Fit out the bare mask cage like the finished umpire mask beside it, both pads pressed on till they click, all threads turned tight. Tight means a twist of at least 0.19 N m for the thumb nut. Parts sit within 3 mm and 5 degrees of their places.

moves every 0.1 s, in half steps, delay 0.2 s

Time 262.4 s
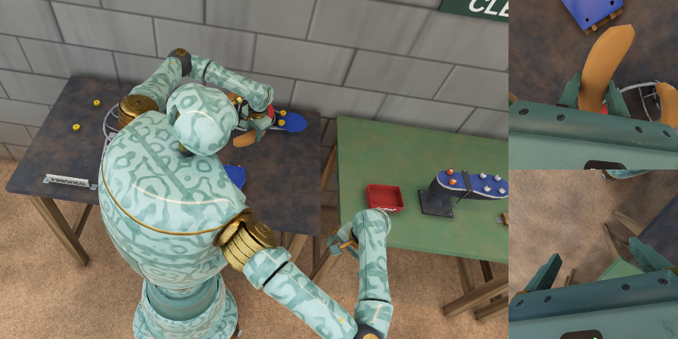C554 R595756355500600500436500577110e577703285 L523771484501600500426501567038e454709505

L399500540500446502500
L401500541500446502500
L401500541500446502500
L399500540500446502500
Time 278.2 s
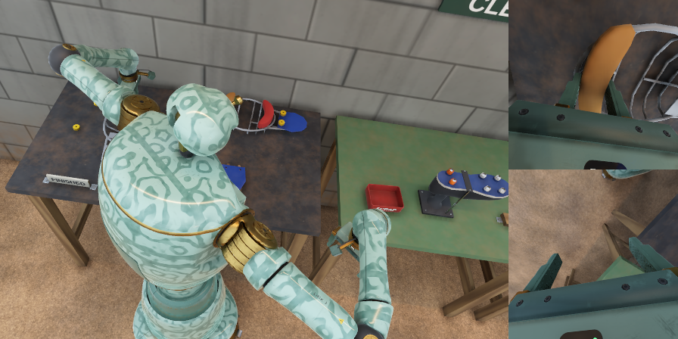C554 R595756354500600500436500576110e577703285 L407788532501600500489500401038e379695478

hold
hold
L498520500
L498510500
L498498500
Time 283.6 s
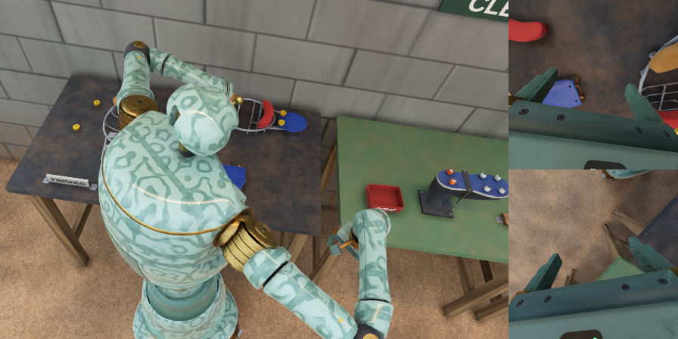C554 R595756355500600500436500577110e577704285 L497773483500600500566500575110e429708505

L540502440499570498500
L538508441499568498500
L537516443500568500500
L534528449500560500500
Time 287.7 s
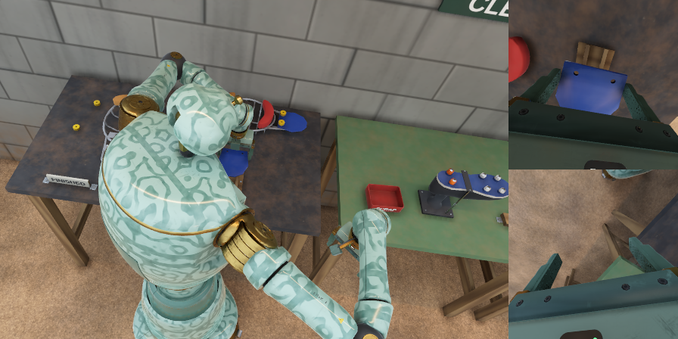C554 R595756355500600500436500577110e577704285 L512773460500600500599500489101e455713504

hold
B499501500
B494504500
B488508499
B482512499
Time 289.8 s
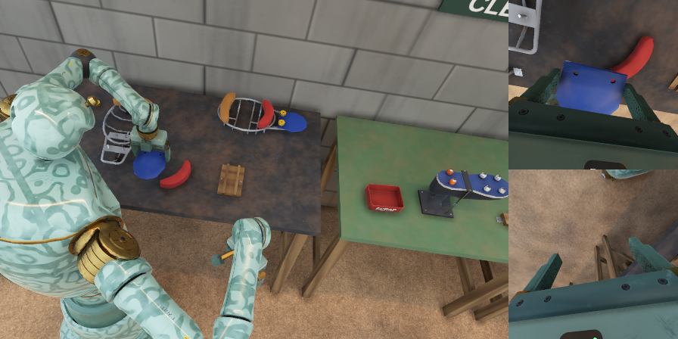C554 R514756344500600500437500578110e493704274 L434773451500600500599500487101e375713496

B475516499
B481512499
B487509499
B493505500
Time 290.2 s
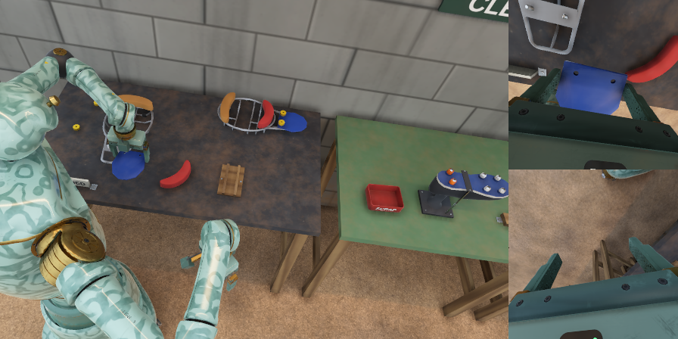C554 R499755342500600500438500578110e479704272 L419773449500600500599500487101e362713494

hold
hold
hold
hold
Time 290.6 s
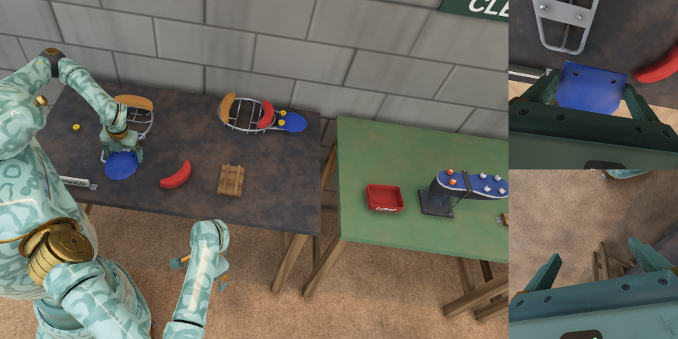C554 R496756342500600500438500578110e477704272 L416773449500600500599500487101e360713494

hold
L493498519
L486500540
L477500560500498500500
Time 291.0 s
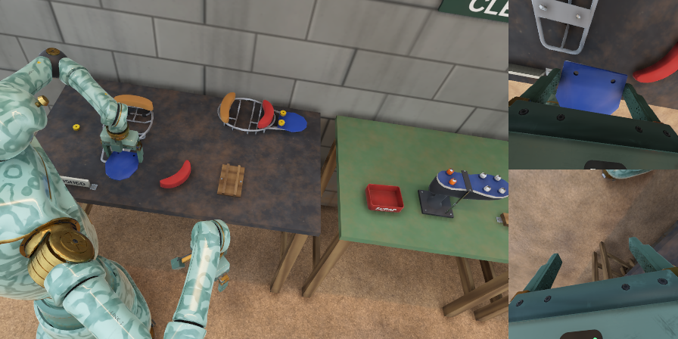C554 R496756342500600500438500578110e477704272 L416773450500600500599500487101e358712495

L469500573500496500500
L459500572
L449502561500498500500
L448514532
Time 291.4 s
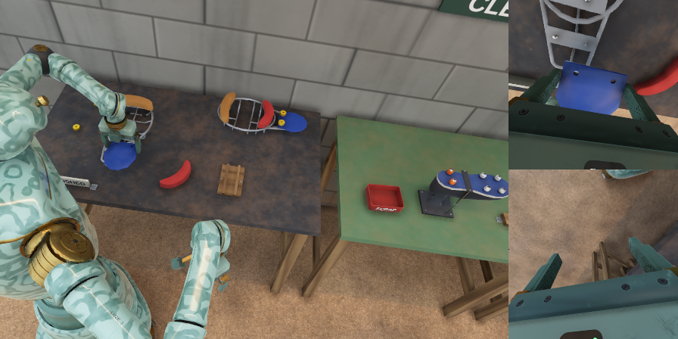C554 R496756342500600500438500578110e477704272 L410773464500600500599500488101e344711496

L455530505
L474540496
L493542496
L500532498
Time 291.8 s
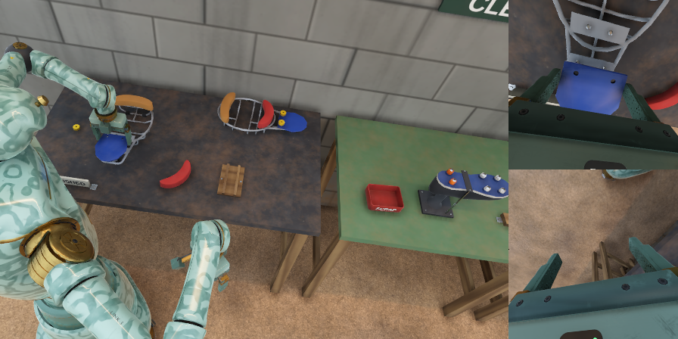C554 R496756342500600500438500578110e477704272 L400778469500600500599500489101e333713495

L500520500
L498510500
hold
hold
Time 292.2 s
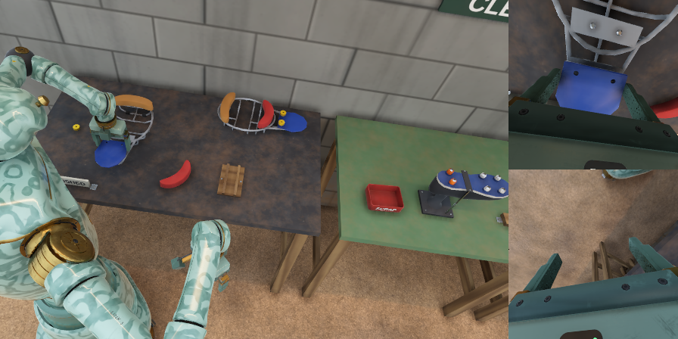C554 R496756342500600500438500578110e477704272 L400784469500600500599500489101e334715495

hold
L502504499
L503510497
L503512497
L500512498500500498500
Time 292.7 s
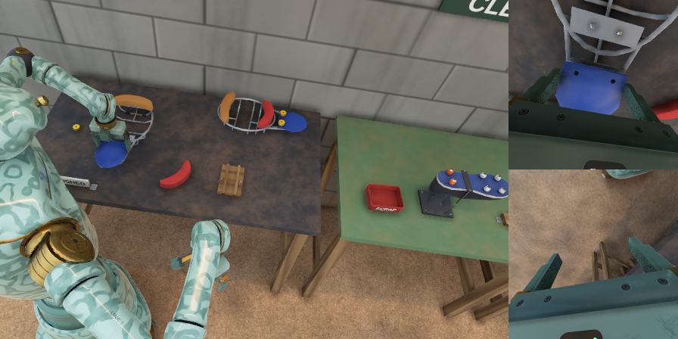C554 R496756342500600500438500578110e477704272 L400786469499600500599501489101e334716495

L500506500
hold
hold
hold
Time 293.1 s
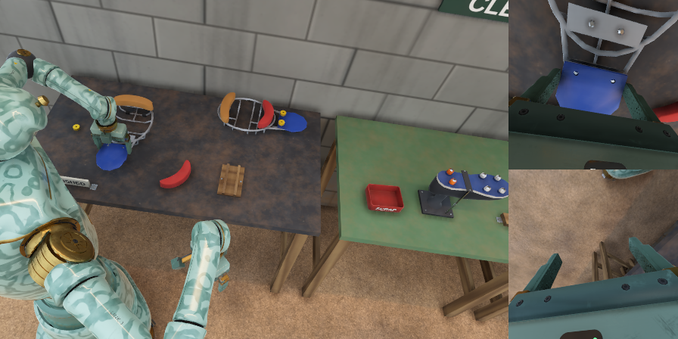C554 R496756342500600500438500578110e477704272 L400787469500600500599500489101e334717495

L498504500
L498510500
L500512500
L500512500
hold
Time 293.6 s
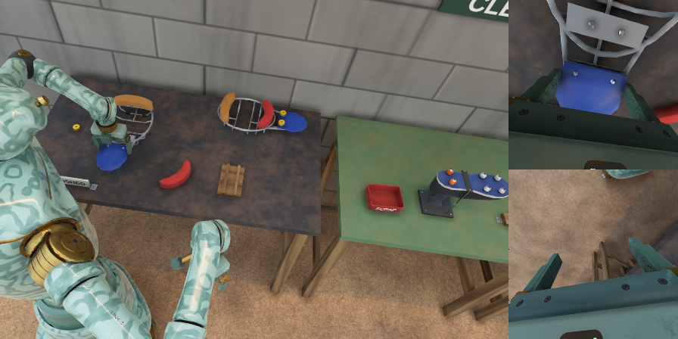C554 R496756342500600500438500578110e477704272 L400789469500600500599500489101e335718494

L498502500500500500510
hold
L500500500
hold
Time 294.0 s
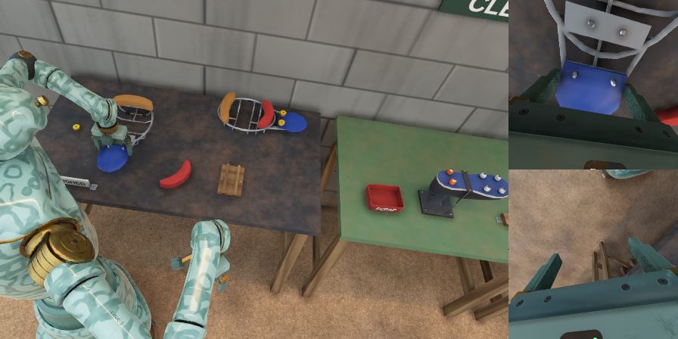C554 R496756342500600500438500578110e477704272 L400790469500600500599500489110e335718494

hold
hold
L500476500
L500450502500498500500
L495432511500490500500
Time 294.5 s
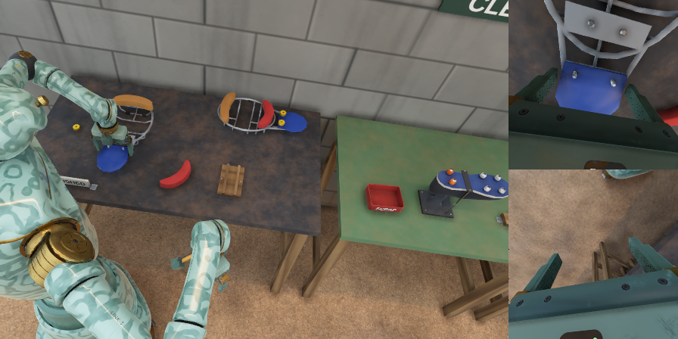C554 R496756342500600500438500578110e477704272 L400787469500600500599500489110e335717494

L489428526500480500460
L479450548500462502460
L469478566500444502460
L454492569500436500473
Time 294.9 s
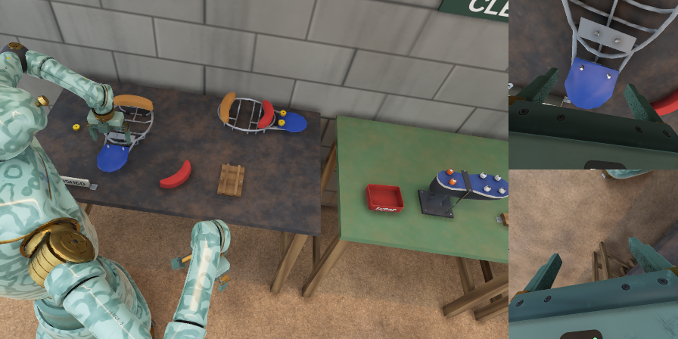C554 R496756341500600500438500578110e477704272 L398775475500600500600500506077e329710495

L441498561502430500500
L433500551502428500500
L430500546500430500500
L427500543500430502500
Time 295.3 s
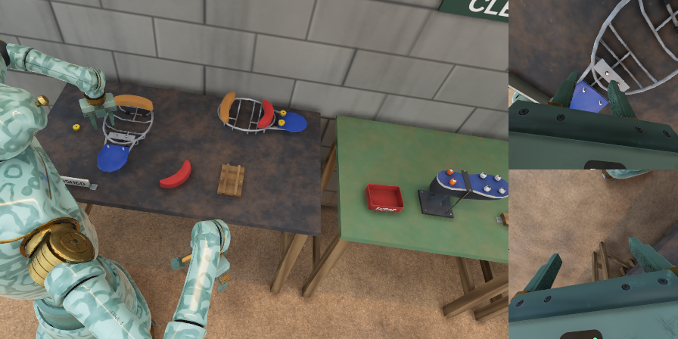C554 R496756342500600500438500578110e477704272 L386774488500600500584500555050e315705492

L424500539501430502500
L425502537502430500500
L425504537500430500500
L428512533500434502500
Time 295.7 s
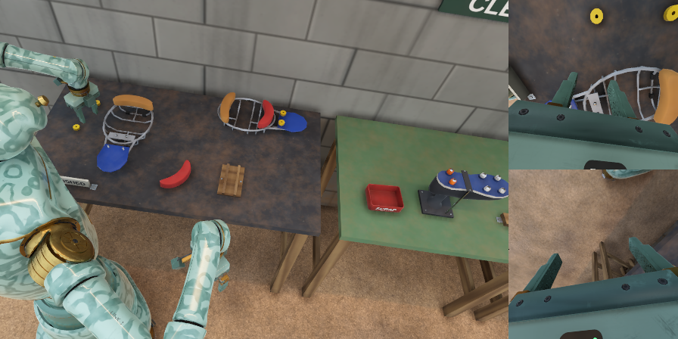C554 R496756342500600500438500578110e477704272 L368774499501600500537500593050e300700484

L430520534501436502500
L441532528502448500500
L454542519500460500500
L472546512500476500500
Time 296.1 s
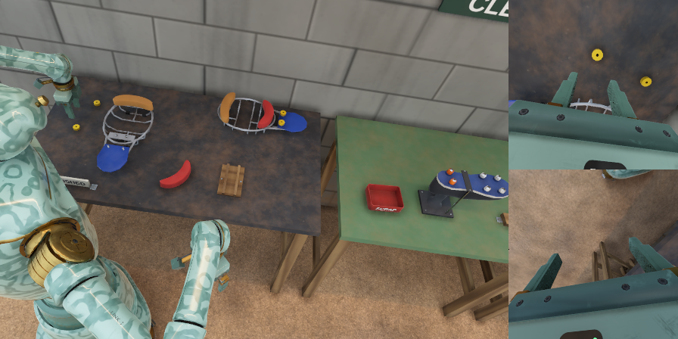C554 R496756342500600500438500578110e477704272 L355779505500600500497500600050e293697479

L488542505500490500500
L496524501
L500506500
L500500498502500500500
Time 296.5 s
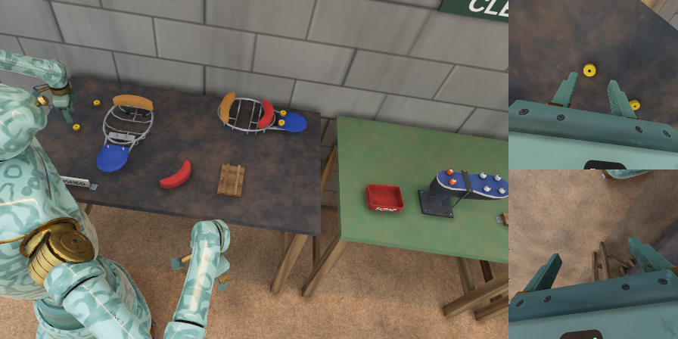C554 R496756342500600500438500578110e477704272 L351787507500600500485500599050e293698479

hold
hold
L503520497
L508542492
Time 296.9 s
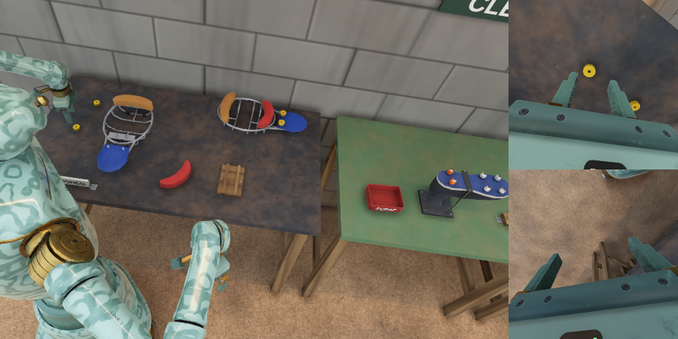C554 R496756342500600500438500578110e477704272 L351787506500600500484500599050e293698479

L508548492
L505544495
L503542497
L500536500
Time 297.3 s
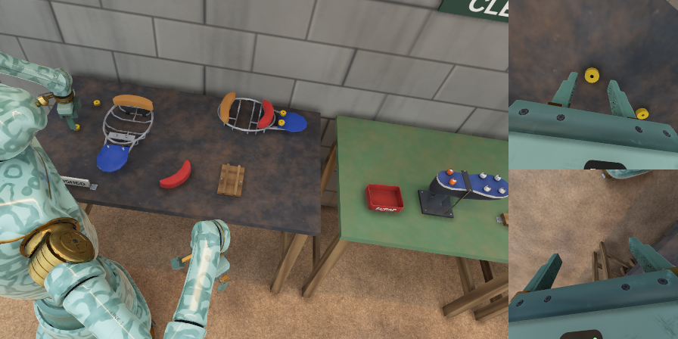C554 R496756342500600500438500578110e477704272 L353797505500600500485500599050e298701482

L500522500
hold
hold
hold
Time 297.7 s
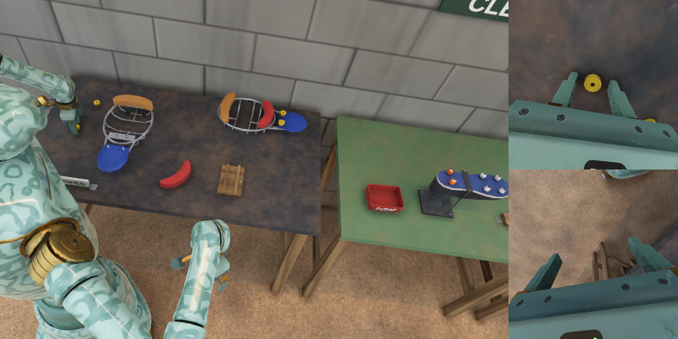C554 R496756342500600500438500578110e477704272 L353803505500600500485500599050e300703484

hold
L500498500500500500460
L500498500500500500460
L498500500500500500460
hold
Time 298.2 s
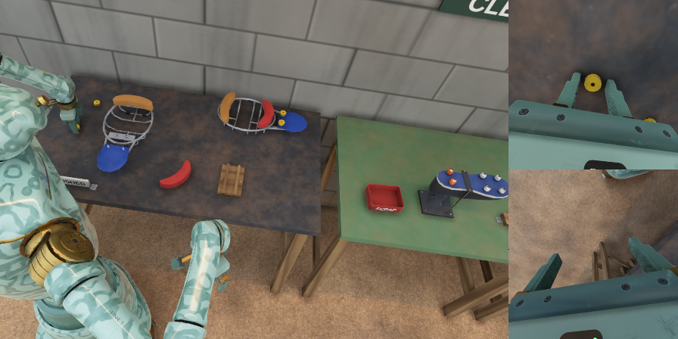C554 R496756342500600500438500578110e477704272 L353802505500600500485500599024e300703484

hold
L500500498
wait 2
L500476500
L500450500
L505426497500496500500
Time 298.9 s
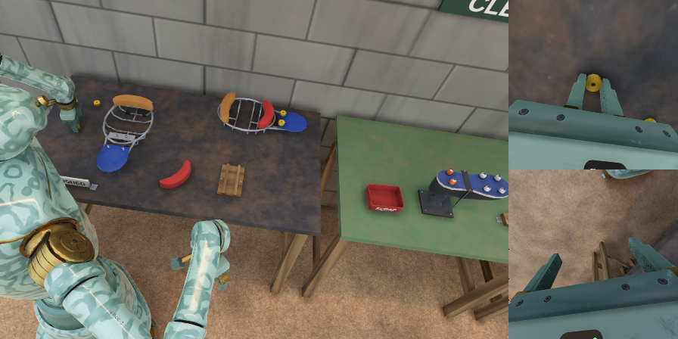C554 R496756342500600500438500578110e477704272 L353800505500600500485500599024e299702483

L512412493500490500500
Re500500502 L520420485498480500500e483490485
L531436475498468501500
L544450466500456502500
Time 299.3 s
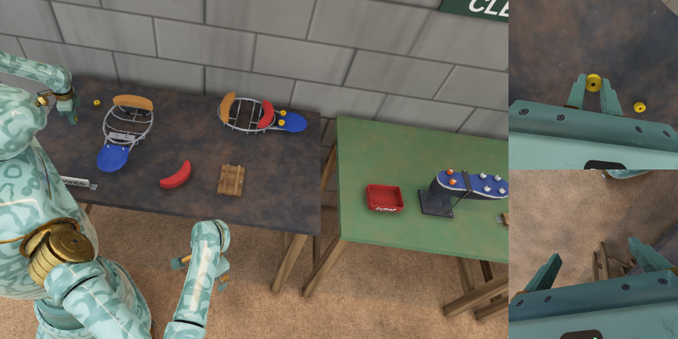C554 R496756341500600500438500578110e477704272 L355783503500600500477500597024e294698479

L552464459500448500500
L560476451500440500500
L565486446500434500500
L570492445500430500500
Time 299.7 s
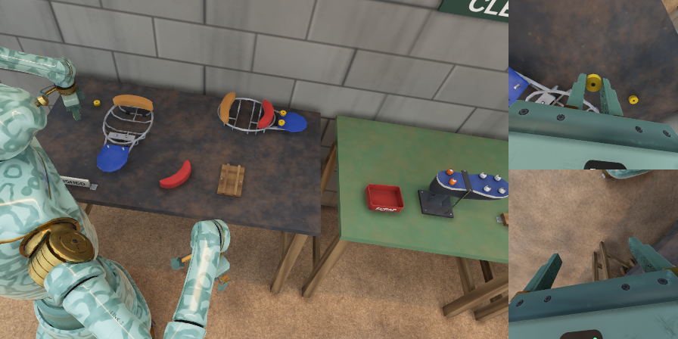C554 R496756342500600500438500578110e477704272 L366775494500600500442500581024e298699483

L567498447500430500500
L568502445500430500500
L567502447500432500500
L560504449500438500500e570516526
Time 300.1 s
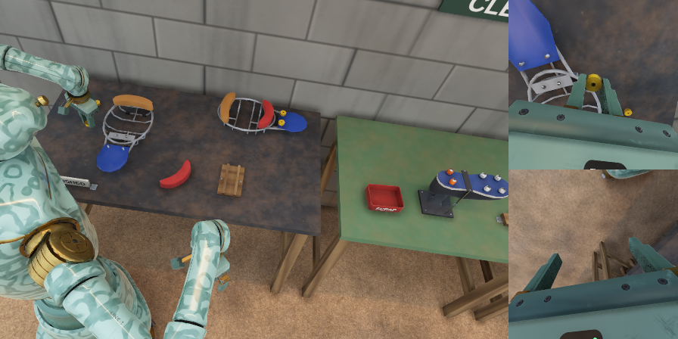C554 R496756342500600500438500578110e477704272 L379774484499600500411499546024e311705490

L550510457500446500500
L534520472500462498500
L519530482500478498500
L508530492
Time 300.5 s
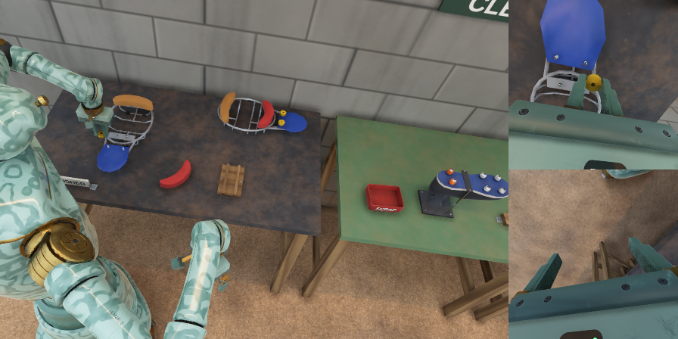C554 R496756342500600500438500578110e477704272 L392777473499600500400499502024e325709494

L502524499500498500500
L498514500
hold
hold
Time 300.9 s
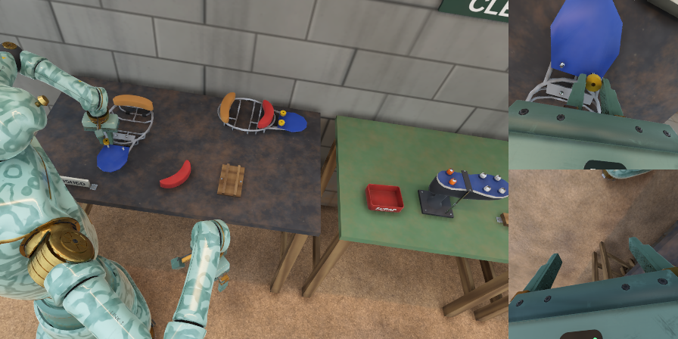C554 R496756342500600500438500578110e477704272 L394782472500600500400500498024e327711494

hold
L500504500
L500512502
L500514502
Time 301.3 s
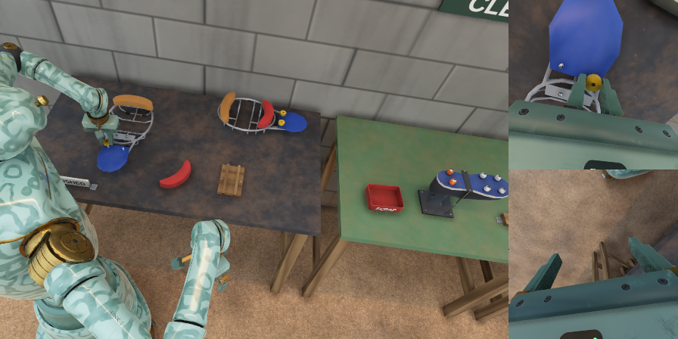C554 R496756342500600500438500578110e477704272 L394783472500600500400500498024e327711494

L500512500
L500510500
L500510500
hold
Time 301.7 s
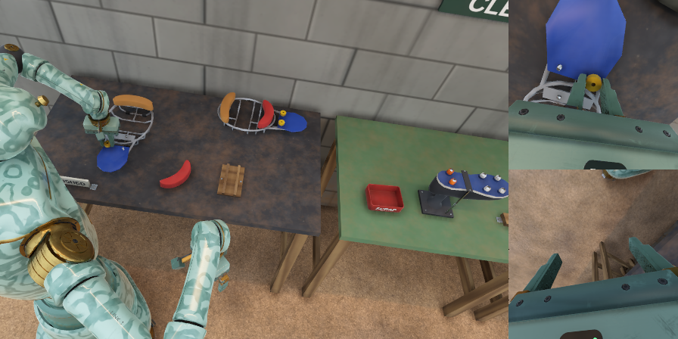C554 R496756342500600500438500578110e477704272 L394786472500600500400500498024e327713494

hold
hold
L500502498500544500500
L500502498500590500500
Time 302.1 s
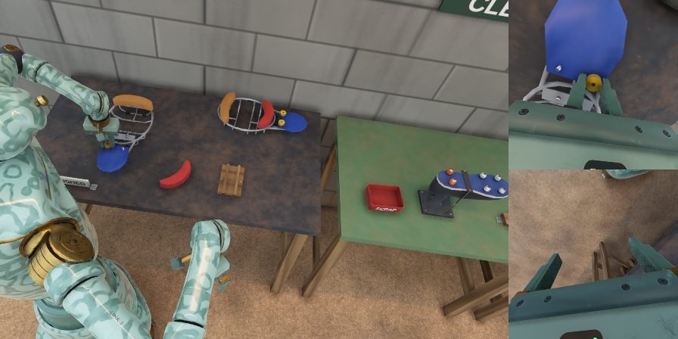C554 R496756342500600500438500578110e477704272 L394786472500600500400500503024e327713494

L500502498500606500500
L499502498498610500500
L498502500498608500500
L498502500498610500500
